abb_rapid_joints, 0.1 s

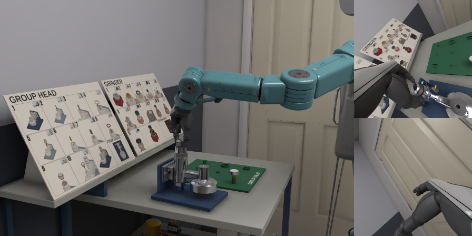R joints -45 14 57 144 60 -8 65, 311 -463 362, 94 33 -1, 32 -89 32, 96, tips 15 -12 123, 21 106 124, 4 106 125. L joints 28 73 -11 64 99 -70 -52, 453 598 183, 0 0 -100, -90 44 0, 28, tips 15 -17 124, 15 -76 125, 7 -44 71. Torso joints 340. Base. Camera -304 1555 485, 62 -76 -19, -78 -63 1
T_ROB_R: MoveAbsJ [-44.7,14.2,56.7,143.6,60.3,-8.3,64.8], vmax, fine, tool0;
T_ROB_R: g_MoveTo 96.0;
T_ROB_R: Set_thumb [15.0,-12.0,123.1];
T_ROB_R: Set_index [21.2,105.6,124.3];
T_ROB_R: Set_middle [4.0,106.3,125.3];
T_ROB_L: MoveAbsJ [28.4,73.4,-10.7,64.1,98.9,-70.2,-52.3], vmax, fine, tool0;
T_ROB_L: g_MoveTo 27.9;
T_ROB_L: Set_thumb [15.4,-16.8,124.5];
T_ROB_L: Set_index [15.3,-75.7,125.2];
T_ROB_L: Set_middle [6.7,-43.7,70.6];
Set_torso [340.2];
Set_base [0.0,0.0,0.0];

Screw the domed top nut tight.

T_ROB_R: MoveAbsJ [-44.8,14.3,56.7,143.5,60.4,-8.2,64.7], vmax, fine, tool0;
T_ROB_L: MoveAbsJ [11.6,82.9,-8.1,75.6,101.1,-52.8,-30.2], vmax, fine, tool0;
T_ROB_L: g_MoveTo 28.2;
T_ROB_L: Set_thumb [15.3,-16.5,124.7];
T_ROB_L: Set_index [15.0,-76.5,125.1];
T_ROB_L: Set_middle [6.7,-43.3,73.9];
Set_base [0.0,0.2,0.0];
